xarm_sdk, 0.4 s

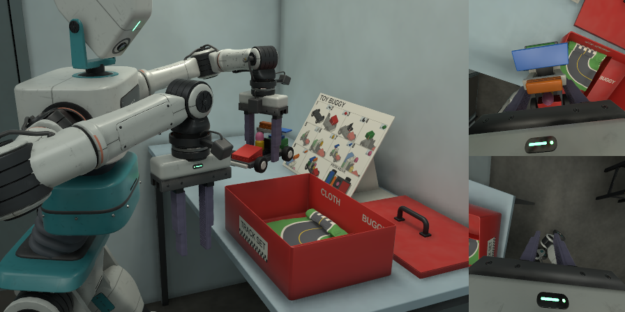R 309 -332 966, 0 0 -100, -85 -52 0, 36. L 457 168 973, 0 -1 -100, 78 -63 1, 71. Base. Camera 383 -1107 1375, 0 95 -30, 100 0 -1
right.set_servo_cartesian([309.4, -331.7, 965.5, 179.8, 0.0, -58.5])
right.set_gripper_position(236)
left.set_servo_cartesian([457.1, 167.5, 972.6, 179.7, 0.3, 50.9])
left.set_gripper_position(474)
base.move(0.0, 0.0, 0.0)

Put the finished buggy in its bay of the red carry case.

right.set_servo_cartesian([309.1, -332.1, 965.6, 179.8, 0.0, -58.5])
left.set_servo_cartesian([457.2, 167.2, 973.7, 179.6, 0.2, 50.9])
left.set_gripper_position(408)
base.move(-25.9, 1.9, -9.0)
